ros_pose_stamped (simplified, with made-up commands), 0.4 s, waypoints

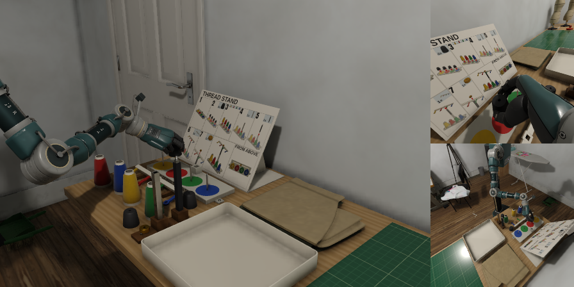R 590 -419 907, 68 -2 -73, -2 -100 1, 34, tips 15 22 124, 24 70 125, 6 72 125, -10 43 56, -22 42 51. Base. Camera -473 -1095 1384, 84 41 -35, 43 -90 -2
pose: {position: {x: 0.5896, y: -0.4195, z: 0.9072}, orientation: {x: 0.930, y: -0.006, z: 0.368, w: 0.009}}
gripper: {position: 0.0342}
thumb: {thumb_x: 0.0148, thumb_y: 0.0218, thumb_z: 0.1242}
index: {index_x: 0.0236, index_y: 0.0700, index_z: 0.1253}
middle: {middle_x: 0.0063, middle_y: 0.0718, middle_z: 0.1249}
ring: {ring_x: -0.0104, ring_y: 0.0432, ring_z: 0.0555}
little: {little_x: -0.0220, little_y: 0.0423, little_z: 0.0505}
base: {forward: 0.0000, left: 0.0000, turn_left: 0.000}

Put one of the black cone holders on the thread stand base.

pose: {position: {x: 0.5928, y: -0.4184, z: 0.9021}, orientation: {x: 0.933, y: -0.003, z: 0.359, w: 0.016}}
gripper: {position: 0.0192}
thumb: {thumb_x: 0.0161, thumb_y: 0.0427, thumb_z: 0.1189}
index: {index_x: 0.0225, index_y: 0.0607, index_z: 0.1233}
middle: {middle_x: 0.0061, middle_y: 0.0608, middle_z: 0.1210}
ring: {ring_x: -0.0106, ring_y: 0.0435, ring_z: 0.0554}
little: {little_x: -0.0216, little_y: 0.0422, little_z: 0.0504}
